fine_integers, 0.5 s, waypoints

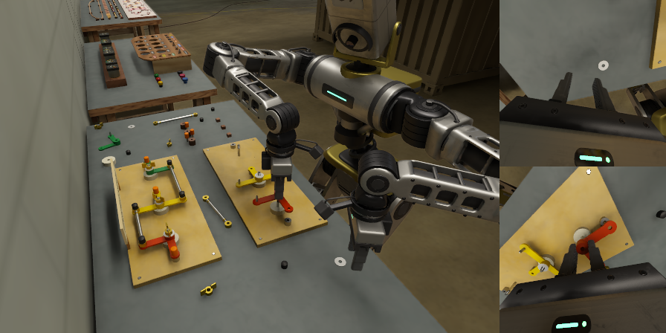R 332 61 938, 0 0 -100, 52 85 0, 21. L 321 320 947, 1 0 -100, -61 -79 0, 39. Base. Camera 738 610 1496, -41 -71 -58, -86 51 -1
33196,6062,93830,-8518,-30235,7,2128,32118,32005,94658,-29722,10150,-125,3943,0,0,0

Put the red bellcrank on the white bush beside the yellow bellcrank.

33239,6035,92259,-8518,-30235,4,1156,32121,31999,94660,-29721,10151,-124,3943,-23,0,-1
